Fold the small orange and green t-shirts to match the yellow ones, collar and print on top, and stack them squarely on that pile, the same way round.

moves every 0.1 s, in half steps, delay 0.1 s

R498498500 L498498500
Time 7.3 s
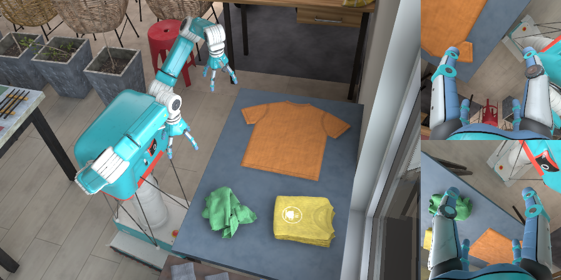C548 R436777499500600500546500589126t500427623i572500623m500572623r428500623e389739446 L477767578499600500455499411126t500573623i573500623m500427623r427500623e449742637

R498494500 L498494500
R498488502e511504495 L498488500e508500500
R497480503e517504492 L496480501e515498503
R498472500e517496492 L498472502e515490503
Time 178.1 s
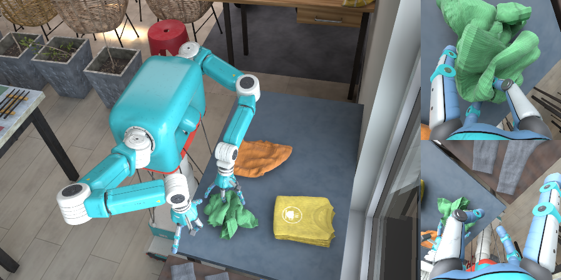C548 R446782410500600500409500541034t500476623i596500609m500524623r404500609e374728404 L475828466488593465478464409002t500504624i576500622m500488625r424500622e505762550

L502408500491496506500
L502402500491494506500
L502402500491494507500
L502402500491494507500
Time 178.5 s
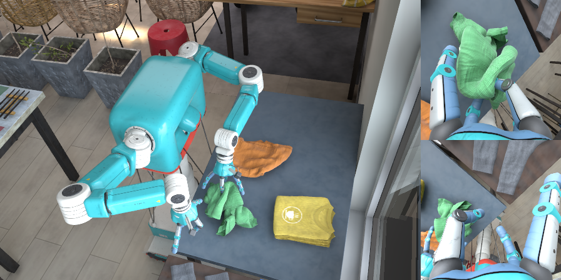C548 R446782410500600500409500541034t500476623i596500609m500524623r404500609e374728404 L476810466486590459483457411002t500504624i576500622m500488625r424500622e509753554

L504402501489494506500
L504402501489494506500
L504404501488494504500
L505404503488492504500
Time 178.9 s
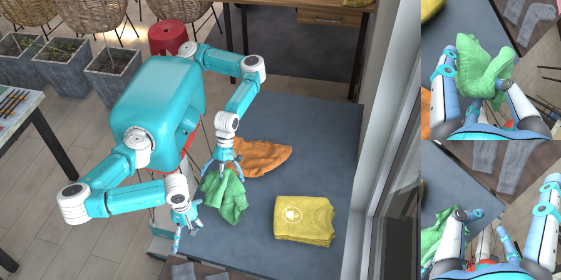C548 R446782410500600500409500541034t500476623i596500609m500524623r404500609e374728404 L477789466484586452489450414002t500504624i576500622m500489625r424500622e512744558

L507402507488492504500
L512404510488492504500
L512404512488492502500
L514404514488492502500
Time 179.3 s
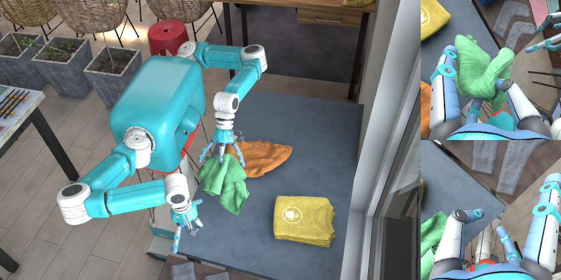C548 R446782410500600500409500541034t500476623i596500609m500524623r404500609e374728404 L478769467485581443495442418002t500504624i576500622m500489625r424500622e513735563

L514404514488492504500
L515404516488492504500
L517408518490492502500
L515420516490494502500
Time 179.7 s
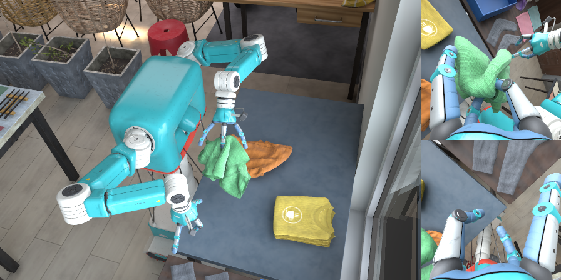C548 R446782410500600500409500541034t500476623i596500609m500524623r404500609e374728404 L482748470487576436502435424002t500504624i576500622m500489625r424500622e513727569

L514434512492494501500
L510450511494496503500
L507464507494498503500
L503480504496498501500
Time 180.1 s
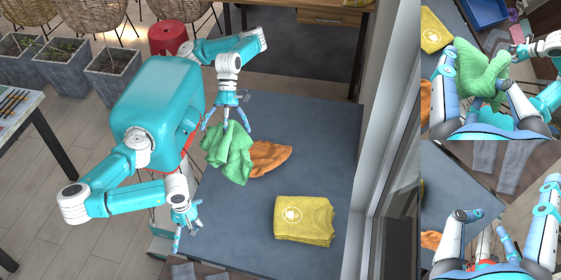C548 R446782410500600500409501541034t500476623i596500609m500524623r404500609e374728404 L485734473488572431506431427002t500504624i576500622m500489625r424500622e513721573

hold
hold
hold
hold
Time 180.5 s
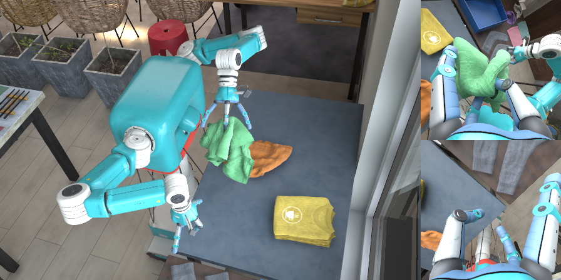C548 R446782410500600500409501541034t500476623i596500609m500524623r404500609e374728404 L485732473489571430506430429002t500504624i576500622m500489625r424500622e513720573

hold
hold
hold
hold
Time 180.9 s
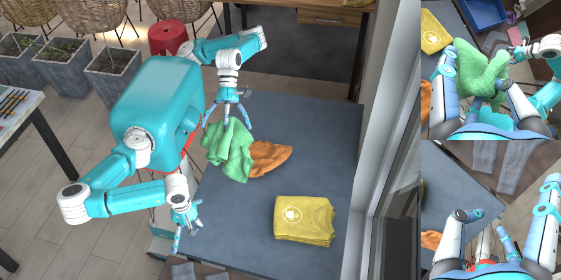C548 R446782410500600500409501541034t500476623i596500609m500524623r404500609e374728404 L485732473489571430506430429002t500504624i576500622m500489625r424500622e513721573

hold
hold
hold
hold
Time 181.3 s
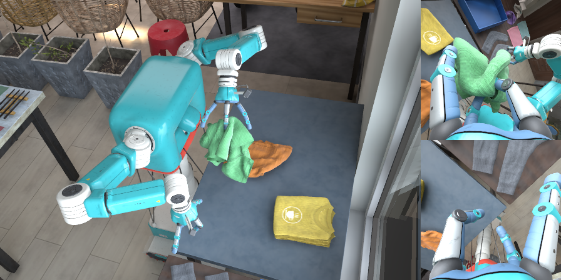C548 R446782410500600500409501541034t500476623i596500609m500524623r404500609e374728404 L485732473489571430506430429002t500504624i576500622m500489625r424500622e513721573

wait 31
L503498508
L511498517502498498500
L518498523504498497500
L519502529506498499500
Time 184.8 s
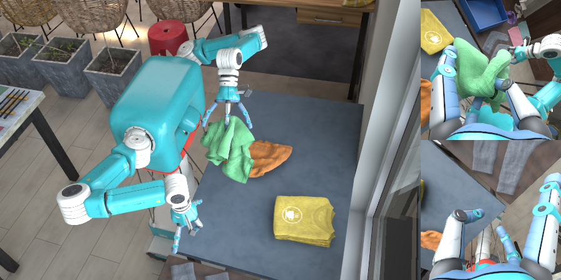C548 R446782410500600500409500541034t500476623i596500609m500524623r404500609e374728404 L487732475490571430506431428002t500504624i576500622m500489625r424500622e514721575

L524504535506496499500
L531504540506496497500
L536504547507496495500
L538506551507496495500
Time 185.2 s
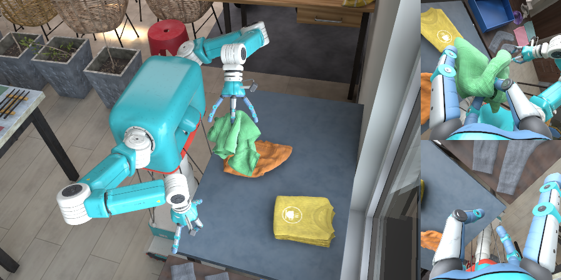C548 R446782410500600500409500541034t500476623i596500609m500524623r404500609e374728404 L492733482492574433507434426002t500504624i576500622m500489625r424500622e516721581

L541510556510494496500
L548512561510492496500
L551514567511494494500
L553516569511494494500
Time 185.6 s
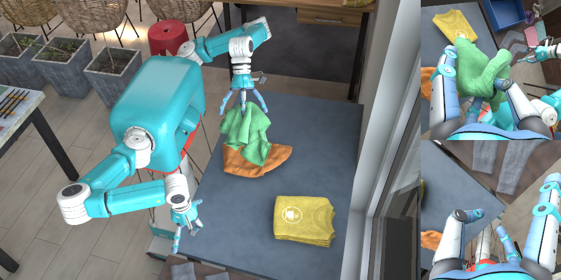C548 R446782410500600500409500541034t500476623i596500609m500524623r404500609e374728404 L502736494497578438508438422002t500504624i576500622m500489625r424500622e519722591

L553516569511492494500
L555518568511492494500
L555520568511492494500
L555522566512494496500
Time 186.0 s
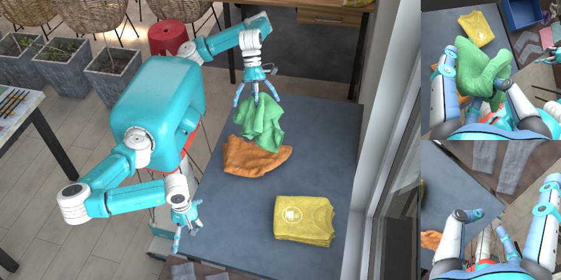C548 R446782410500600500409500541034t500476623i596500609m500524623r404500609e374728404 L514740509504583445510445417002t500504624i576500622m500489625r424500622e521724604

L555522564511494494500
L555522564511492494500
L553524565513492494500
L553524565513492494500
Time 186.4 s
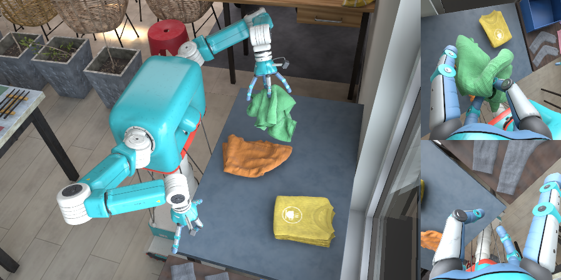C548 R446782410500600500409500541034t500476623i596500609m500524623r404500609e374728404 L526746524509587452512451414002t500504624i576500622m500489625r424500622e521727615

L555524564512492496500
L555526564512492496500
L559526566512490498500
L562526569512488500500e490508538
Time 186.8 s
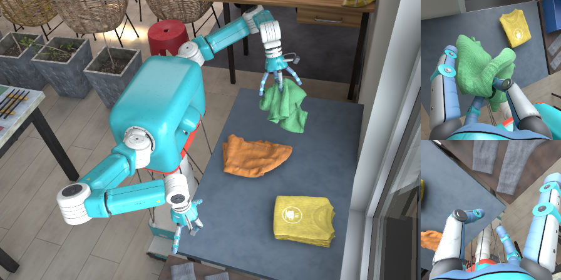C548 R446782410500600500409500541034t500476623i596500609m500524623r404500609e374728404 L538752538515591461516459410002t500504624i576500622m500489625r424500622e520730624

L566528573512488502500e490508536
L569530576512488502500e491512532
L568534574512488502500e492514528
L568536574512488500500
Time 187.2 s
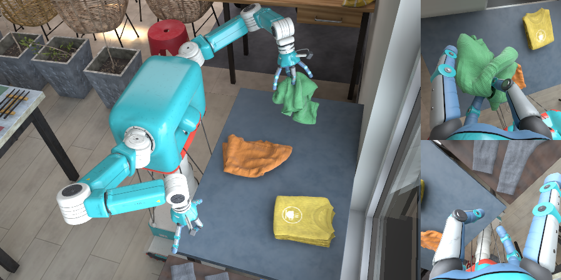C548 R446782410500600500409501541034t500476623i596500609m500524623r404500609e374728404 L552759554516594471524468409002t500503624i576500622m500488625r424500622e518732632

L566536569512490500500
L561540565514488502500
L554542558514488502500
L548546549512488500500
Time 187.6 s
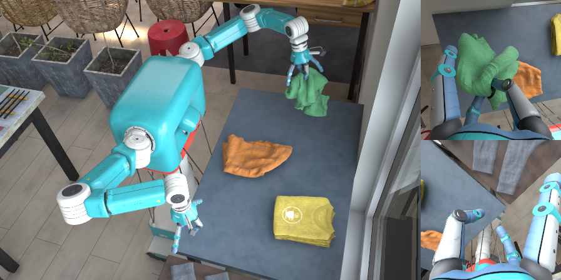C548 R446782410500600500409501541034t500476623i596500609m500524623r404500609e374728404 L566768569517597482533477408001t500503624i576500622m500488625r424500622e517736635

L538548538512488500500
L529552528512490502500
L519560515509492505500t500469472
L511566506507496505500
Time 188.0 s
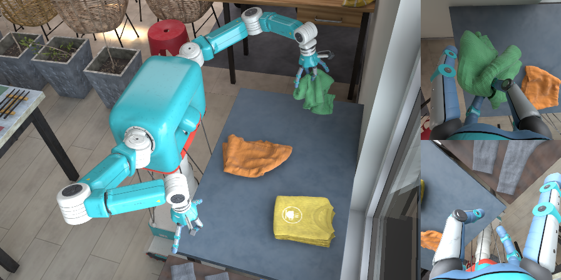C548 R446782410500600500409501541034t500476623i596500609m500524623r404500609e374728404 L575779579516598492540486410001t500503623i576500622m500488625r424500622e518740635

L507578505505498505500
L507586503503500506500
L502590502501500508500
L502586502501500506500
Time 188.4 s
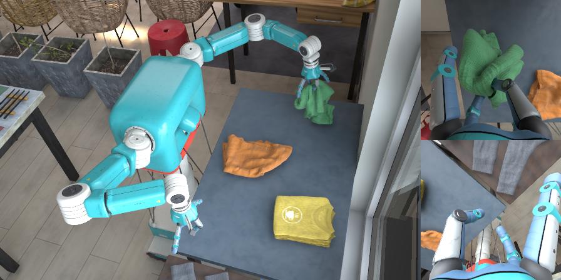C548 R446782410500600500409501541034t500476623i596500609m500524623r404500609e374728404 L577796580512599496543492410001t500503623i576500622m500488625r424500622e520747633

L500576500501500504500
L498568500501500504500
L498558500503500504500
L500550500
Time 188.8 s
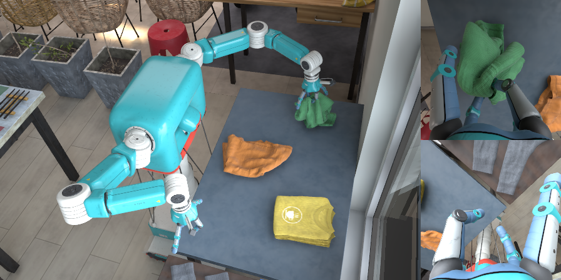C548 R446782410500600500409501541034t500476623i596500609m500524623r404500609e374728404 L577814580508600497543494410001t500503623i576500622m500488625r424500622e521755631

L500542498500500502500
L498536500
L498528502500500502500
L498520500
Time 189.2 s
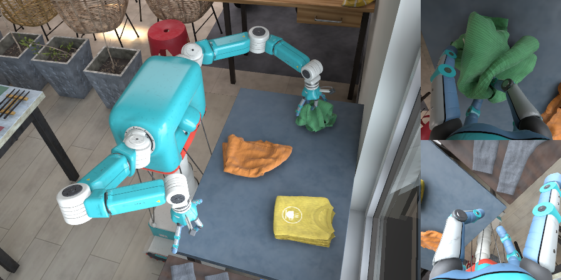C548 R446782410500600500409501541034t500476623i596500609m500524623r404500609e374728404 L577824580506600498543496410001t500503623i576500622m500488625r424500622e522760629

L500510500
hold
hold
hold
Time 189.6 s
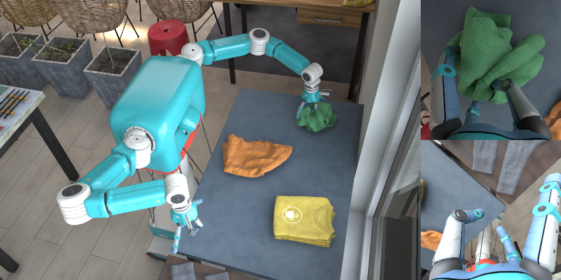C548 R446782410500600500409501541034t500476623i596500609m500524623r404500609e374728404 L577827580505600498543496410001t500503623i576500622m500488625r424500622e522762629

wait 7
Lt500470473m500544456
Lt500483485i505500497m500532473r495500497
Lt500507497i512500493m500504493r488500493
Lt500534501i515500491m500473499r485500491
Lt500538500i515500490m500467499r485500490
Lt500537499i511500492m500467500r489500492
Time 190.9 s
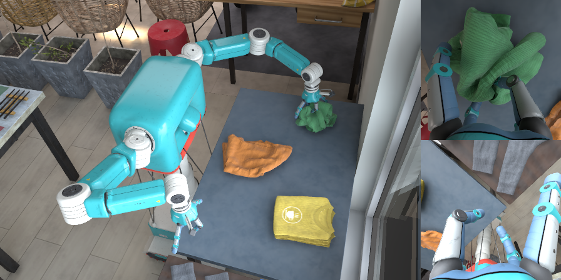C548 R446782410500600500409501541034t500476623i596500609m500524623r404500609e374728404 L578827580505600498543496410013t500513622i585500617m500487622r415500617e522762629

Lt500522496m500484499
Lt500505500m500495500
Lt500496501
Lt500493502m500501500
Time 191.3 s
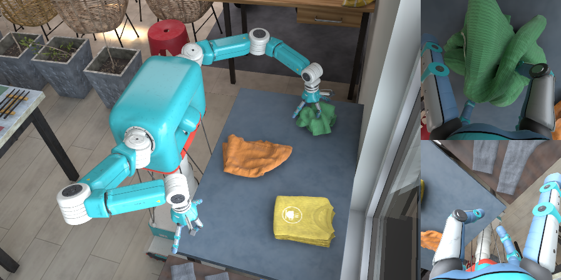C548 R446782410500600500409501541034t500476623i596500609m500524623r404500609e374728404 L578827580505600498543496410078t500548621i596500609m500457623r404500609e522762629

Lm500501500
hold
hold
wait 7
R504498512500504500500t500503499m500496499 L498494500
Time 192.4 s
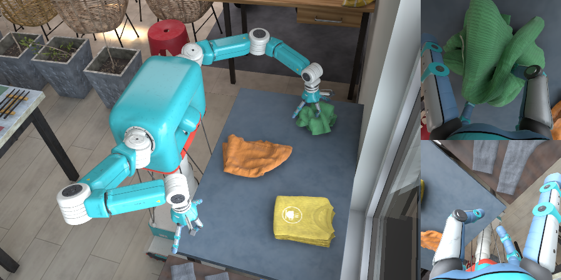C548 R446782410500600500409501541034t500476623i596500609m500524623r404500609e374728404 L578827580505600498543496410070t500542623i596500609m500458623r404500609e522762629

R510498523500506500500t500508497i498500501m500490496r502500502 L498488500
R515498534500510500500t500503499i499500500m500496499r501500500 L500482500
R521498545500514500500t500499501i501500499m500502501r500500499 L498480502
R527500556500516500500 L498476502
